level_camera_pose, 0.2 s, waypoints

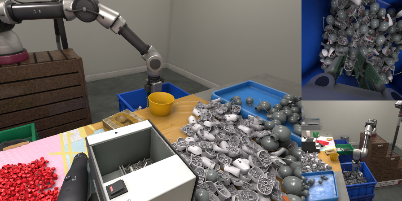R 28 499 856, 1 100 1, 56 0 -83, 28. Camera 1131, 2 48 88, 100 -3 0
R507625464501600501556500417028

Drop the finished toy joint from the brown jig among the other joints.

R507625464500600500557500418050
